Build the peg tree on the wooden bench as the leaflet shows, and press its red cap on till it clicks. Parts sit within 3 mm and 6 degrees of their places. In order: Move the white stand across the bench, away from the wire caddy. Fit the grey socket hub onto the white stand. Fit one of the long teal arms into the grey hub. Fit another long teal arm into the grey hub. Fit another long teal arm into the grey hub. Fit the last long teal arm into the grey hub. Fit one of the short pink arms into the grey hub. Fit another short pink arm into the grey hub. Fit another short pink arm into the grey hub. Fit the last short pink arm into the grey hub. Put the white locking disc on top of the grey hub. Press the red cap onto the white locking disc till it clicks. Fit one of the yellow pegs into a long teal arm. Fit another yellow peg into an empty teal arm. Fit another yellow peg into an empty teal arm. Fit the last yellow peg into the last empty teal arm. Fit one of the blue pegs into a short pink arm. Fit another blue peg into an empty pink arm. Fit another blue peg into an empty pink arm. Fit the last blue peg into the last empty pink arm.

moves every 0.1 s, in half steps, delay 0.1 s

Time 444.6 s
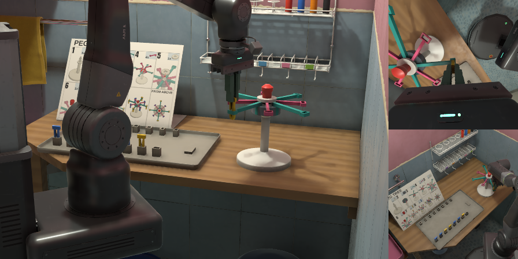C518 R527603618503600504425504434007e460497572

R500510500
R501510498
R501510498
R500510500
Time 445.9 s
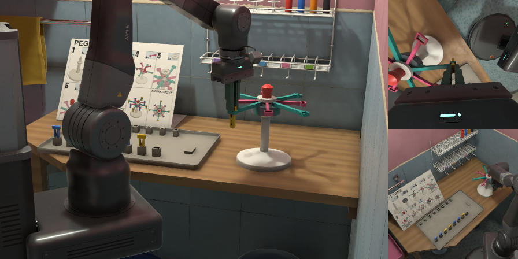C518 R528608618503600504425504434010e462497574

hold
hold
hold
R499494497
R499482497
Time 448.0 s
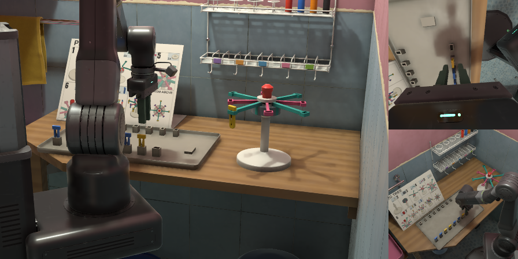C518 R465630650500600499473500404024e448500593

R495530501
hold
R501504498
hold
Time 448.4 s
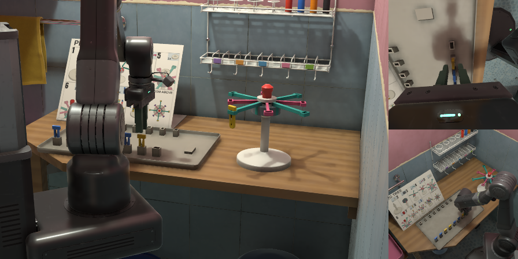C518 R464634650500600500473500404024e448502597

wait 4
R503498499
hold
hold
hold
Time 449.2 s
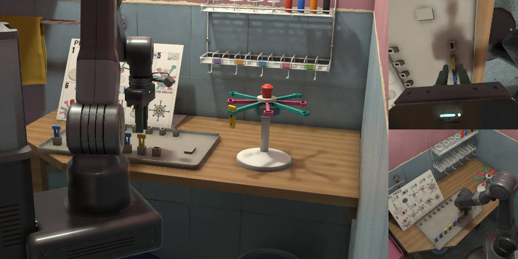C518 R465634650500600500473500404024e448502597

R499512497
R499524497
R501526498
R501520498500500500476
R499510497
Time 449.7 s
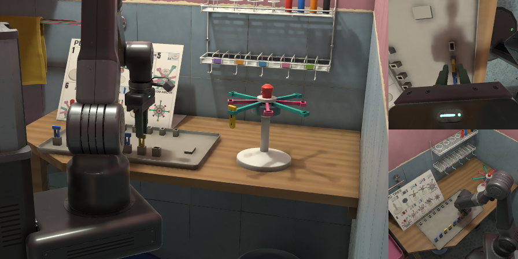C518 R465639650500600500473500404024e448504602

R499504497
hold
hold
R501498498
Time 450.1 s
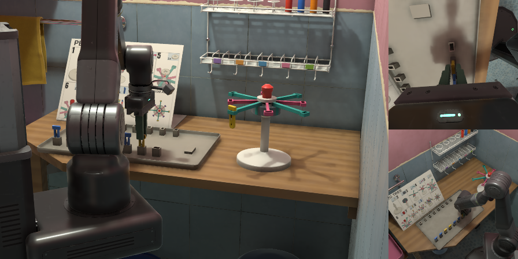C518 R464640650500600500473500404007e448504602

hold
R501496498
R501490498
R501468498
R501442498
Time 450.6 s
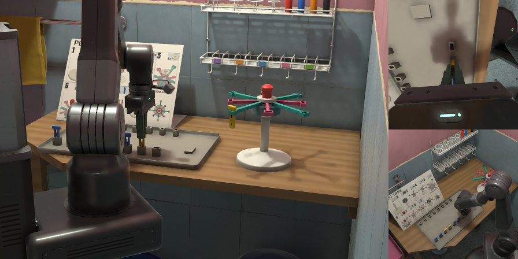C518 R464638650500600500473500404007e448503599

R508420498500502500500
R521410501500506500500
R545406503498510499500
R569406506498512499500
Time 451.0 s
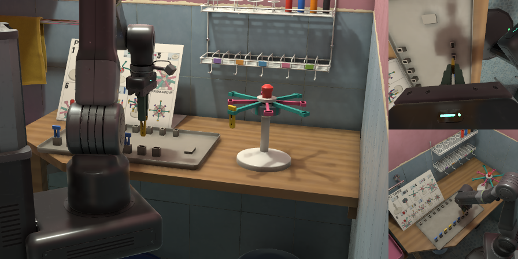C518 R468621651500600500471500404007e449498585

R585414509498514499500
R597424509498516499500
R606436509497518501500
R610446510499518502500
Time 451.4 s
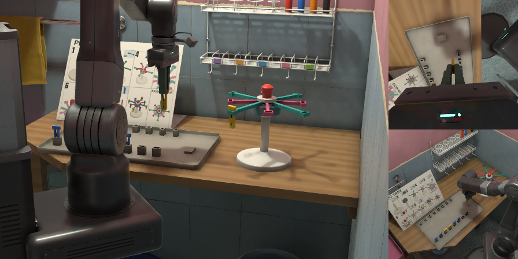C518 R484604652500600499462499408007e452497581

R614454512498518499500
R617458511499520497500
R617464511498520499500
R619470510498520499500
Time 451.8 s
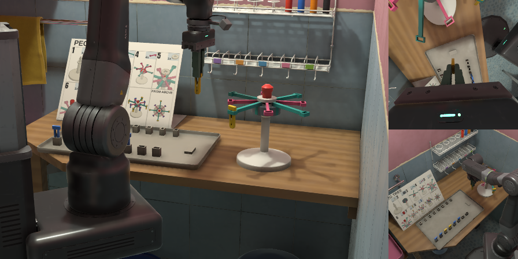C518 R511593655499600499447498415007e462500588

R621474511498520499500
R619476510500520500500
R619482510500518500500
R622486510500516500500
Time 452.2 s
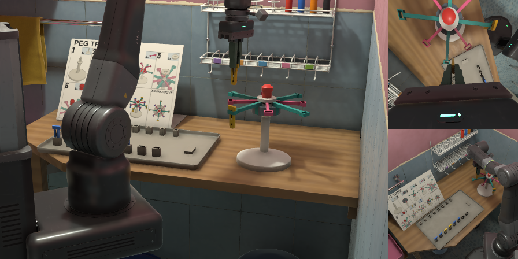C518 R534588658498600498437497423007e472504596

R621492511500516500500
R619498510499514497500
R612504508499512497500
R600512508500508500500
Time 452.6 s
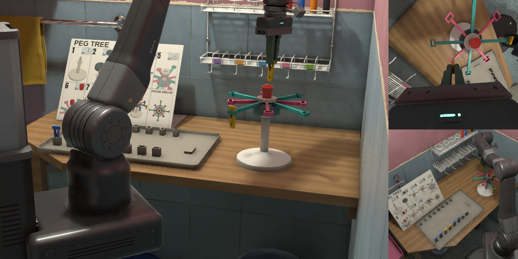C518 R564586661497600497427496432007e494518608

R573522506500504500500
R546530504501502498500
R519524500
R504520498
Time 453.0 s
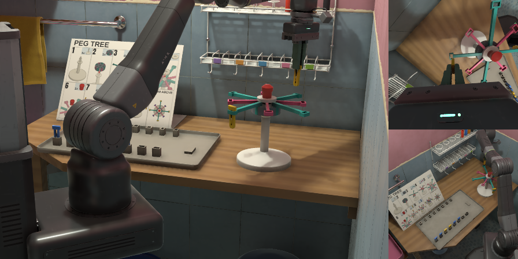C518 R578591663497600497425496434007e502526612

R498514499
R498508499
R499502497
hold
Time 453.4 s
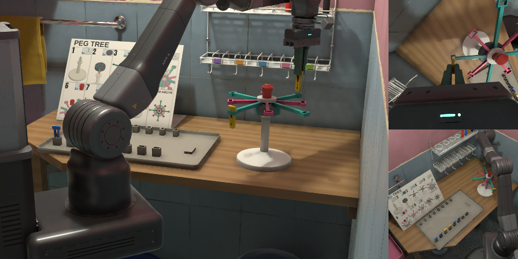C518 R579594663498600498425497434007e503527613

hold
R498498499
hold
hold
R497498498
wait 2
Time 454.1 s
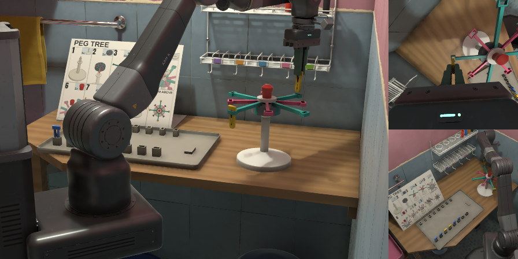C518 R578594663498600498425497434007e503527613

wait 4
R499500497
R499504497501500503500
R499508497
R499510497
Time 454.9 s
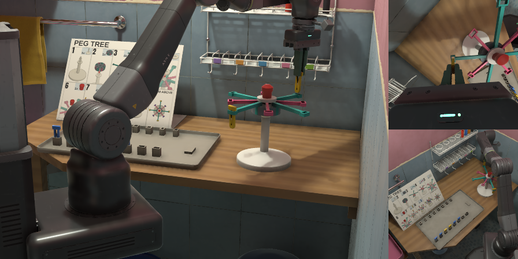C518 R578595663496600498425496434007e503527613

R498508496
R498508496
R499510497
R499510497
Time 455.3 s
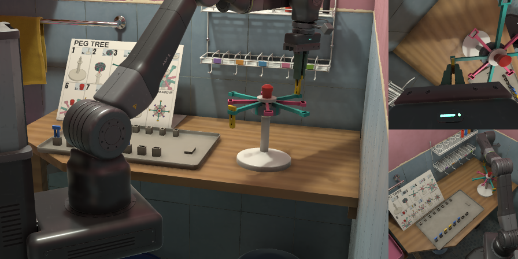C518 R578598662496600498425496434007e504527613

R498510499
R497508498
R497510498
R499510497
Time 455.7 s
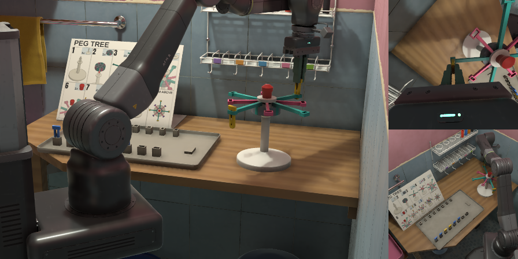C518 R578600662496600498425496434007e504528613

R499510497
R499508497
R499508497
R498510499
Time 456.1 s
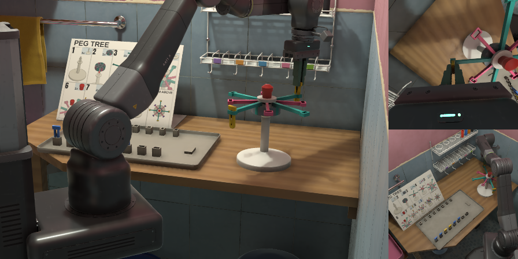C518 R578603662496600498425496434007e504528613

R498510499
R497510498
R498510496
R499510497
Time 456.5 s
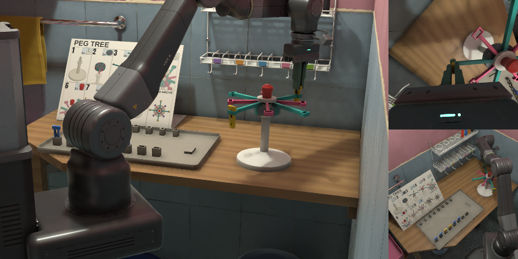C518 R578605662496600498425496434007e504528613

R499510497
R499510497
R498508499
R497506498
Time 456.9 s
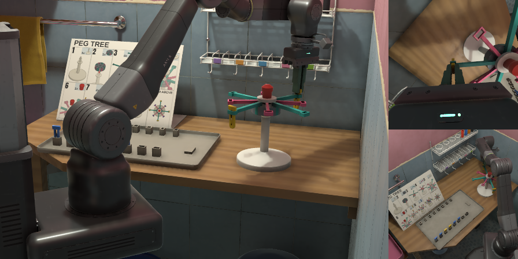C518 R578608662496600498425496434007e505529614

hold
R499498497
hold
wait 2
R498498499500500500517
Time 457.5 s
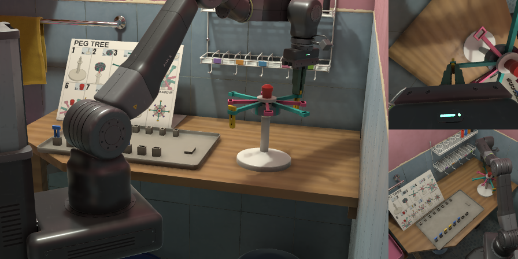C518 R578608662496600498425496434007e505529614

hold
hold
hold
hold
hold
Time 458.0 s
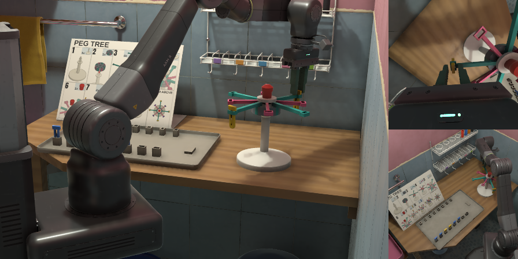C518 R578608662496600498425496434024e505529614

R499494497
R499482497
R490468497
R467458497500498500500
R437456497501496498500
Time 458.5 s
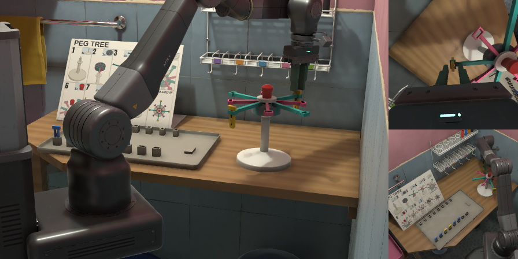C518 R577604662496600498425496434024e502526612

R402464497501492498500
R381476497500490500500
R372488496500488500500
R372496496500488500500
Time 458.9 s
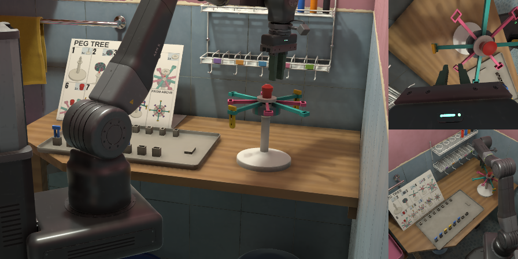C518 R558598662497600498429497430024e490516607

R370500495502486501500
R371504498502484501500
R372508496500484500500
R372510496500484500500
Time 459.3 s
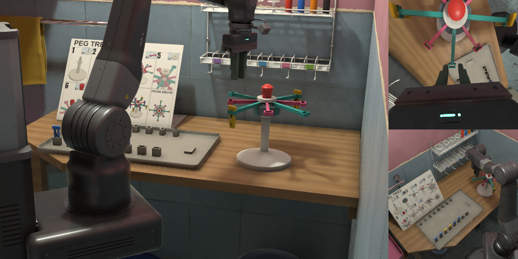C518 R530598661498600498437497423024e473506599

R372512496502484501500
R372516496502484501500
R372520496500482500500
R375522495500482500500
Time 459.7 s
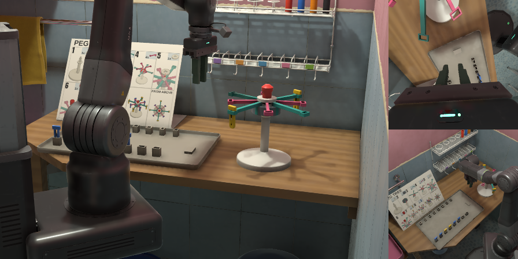C518 R499602661499600498448498415024e457500590

R375524495502484501500
R377528496502484501500
R375532498502484501500
R377536499502484501500
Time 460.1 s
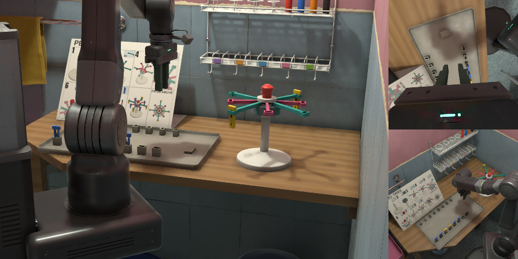C518 R472608660500600499459499409024e449498586

R378542497502486501500
R383548498502488501500
R390558497501488503500
R402566497501490503500
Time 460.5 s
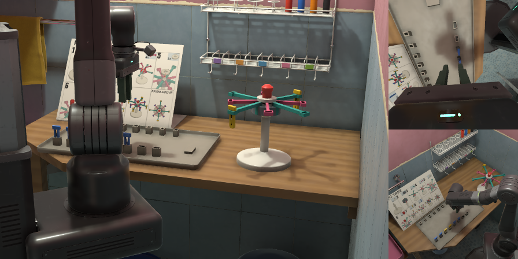C518 R446617660501600500469500405024e441500590

R426568500502494501500
R452562499502496501500
R477548500
R491530499
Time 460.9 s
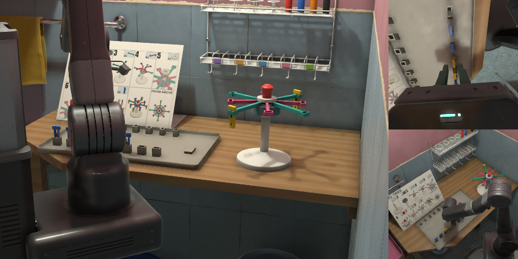C518 R432630659501600500473500404024e435503597

R498514499
hold
hold
R502498501
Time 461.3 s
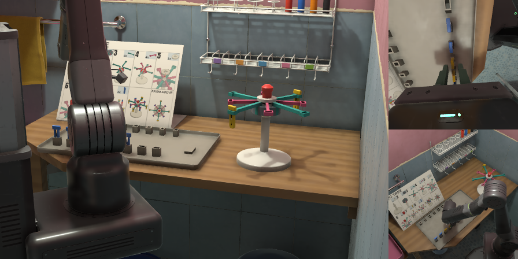C518 R431634659500600500473500404024e434504600

hold
hold
R504500500
hold
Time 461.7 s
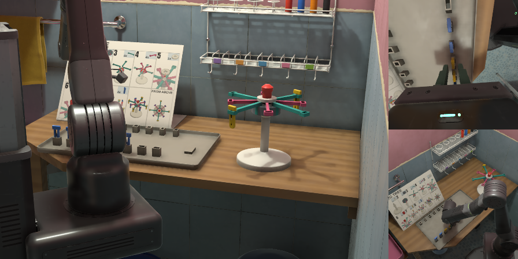C518 R431634660500600500474500404024e434504600

hold
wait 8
R499512497
R499524497
R501526498
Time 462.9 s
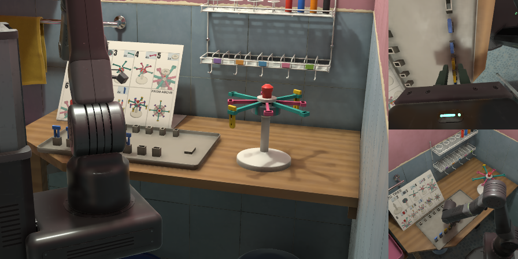C518 R431635660500600500473500404024e434504601

R503520499500498500476
R504512498
hold
hold
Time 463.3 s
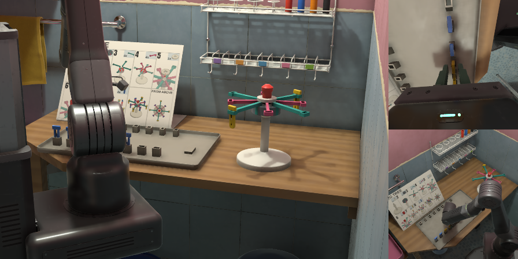C518 R431640660500600500474500403024e433506605

hold
hold
R500498500
R500496500
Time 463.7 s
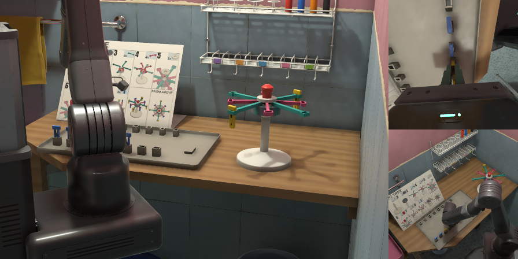C518 R431640660500600500474500403007e433506605

R501490498
R501468498
R503442499
R513424498500496500500
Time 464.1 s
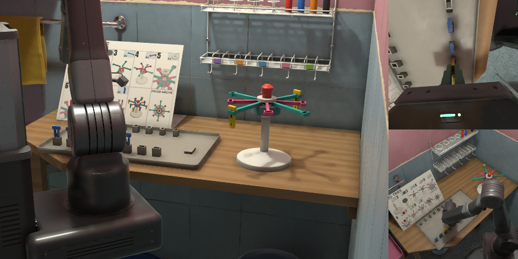C518 R431633660500600500474500403007e434504600

R526416499499490502500
R550414502497482501500
R572416503498476499500
R590424505498472499500
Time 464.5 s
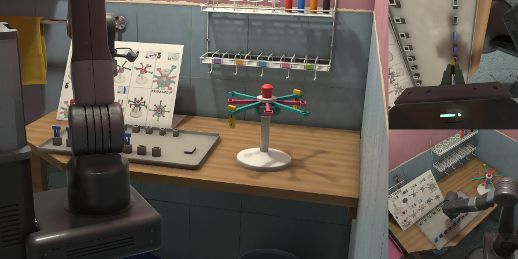C518 R441615660499600500486500401007e442499587

R599432505498470499500
R604442506498466499500
R607448503498464499500
R612454504499462497500
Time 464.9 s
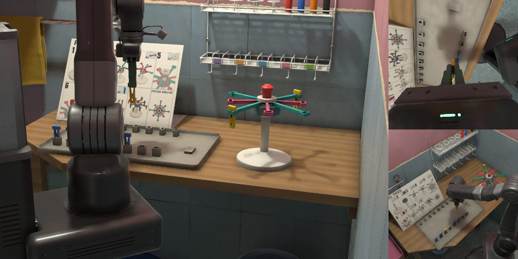C518 R463601661499600499511499401007e448498583

R615458506499462497500
R615464506497462498500
R615468506497462498500
R617472507499464497500
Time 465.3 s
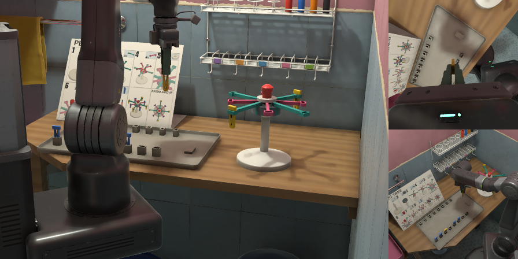C518 R488593663500600497539497408007e454499586

R617474507499466497500
R618478505499468497500
R618486505499472497500
R611494505499478497500
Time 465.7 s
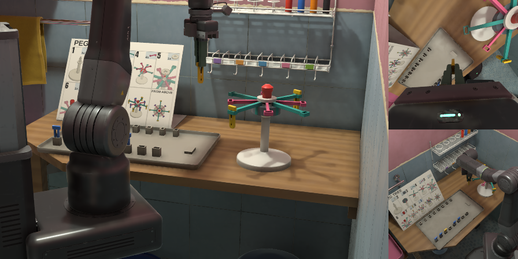C518 R510589664502600497558497418007e460501591

R597502504499484497500
R572512503500490500500
R547520503500496500500
R522522499
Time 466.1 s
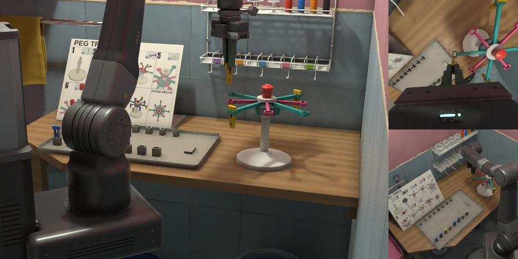C518 R530591666502600497566496425007e471506600

R504520498
R499512497
R499508497
R499504497
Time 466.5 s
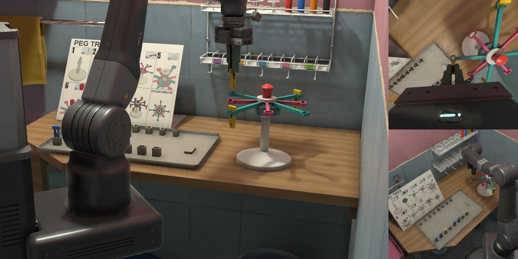C518 R531594666502600497566496425007e472506601

hold
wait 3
R497498498
hold
R498498496
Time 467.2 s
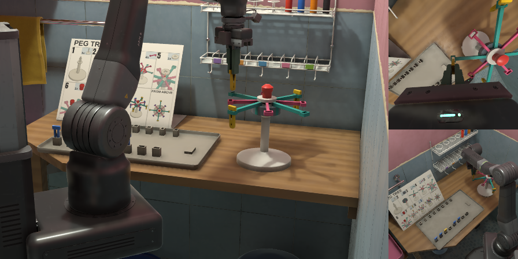C518 R531594666502600497566496425007e472506601

hold
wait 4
R499500497
R501504498
R501508498
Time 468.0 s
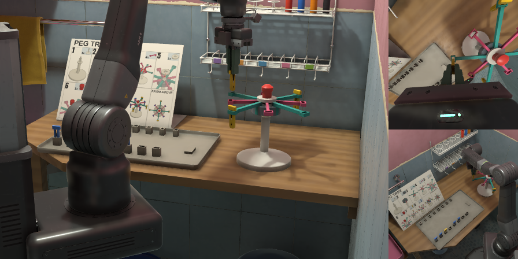C518 R531595666502600497566496425007e472506601

R499510497
R499510497
R499510497
R499510497
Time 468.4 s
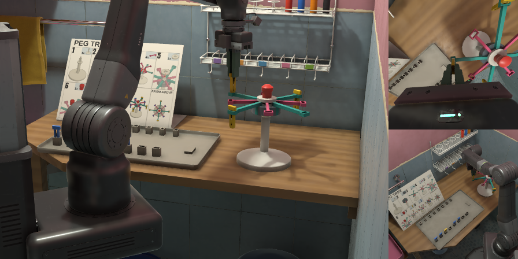C518 R531598666502600497566496425007e472507602

R499508497
R499508497
R499510497
R499510497
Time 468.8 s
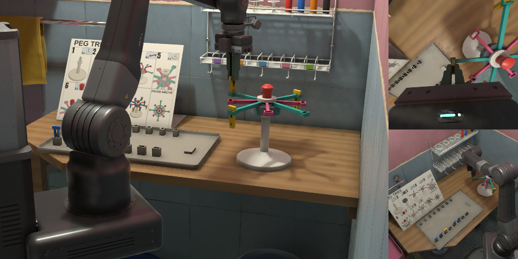C518 R531600666502600497566496425007e473507602

R499510497
R499510497
R499508497
R499508497
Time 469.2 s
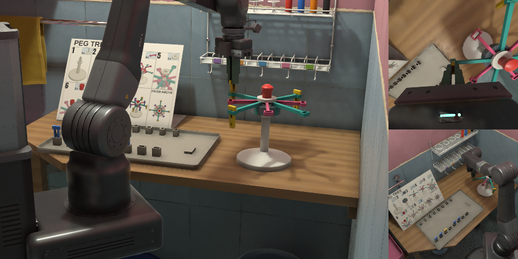C518 R531602666502600497566496425007e473508603

R499510497
R499510497
R499510497
R499510497
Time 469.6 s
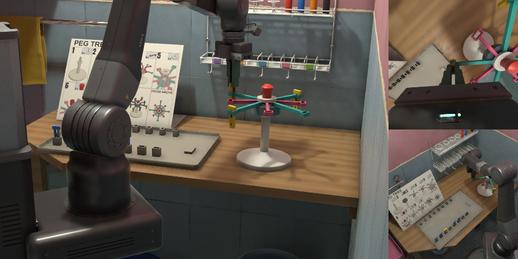C518 R531605666502600497566496425007e474508604

R499510497
R499510497
R499510497
R499508497
